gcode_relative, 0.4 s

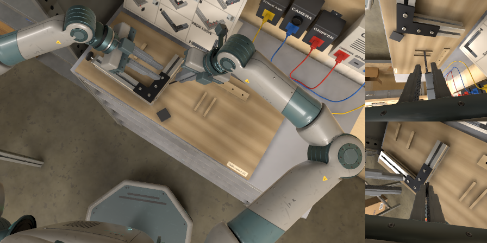R 585 -134 1009, 5 50 -87, -5 -87 -50, 4. L 589 -59 1020, -6 -69 -72, 100 -9 0, 22. Base. Camera 240 -182 1867, 24 2 -97, 15 -99 1

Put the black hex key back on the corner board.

T1 G91 G1 X-0.6 Y1.1 Z0.2 A0.0 B0.0 C0.0 S0.0
T2 G91 G1 X-0.8 Y-2.5 Z1.1 A-0.2 B0.0 C-0.4 S22.5
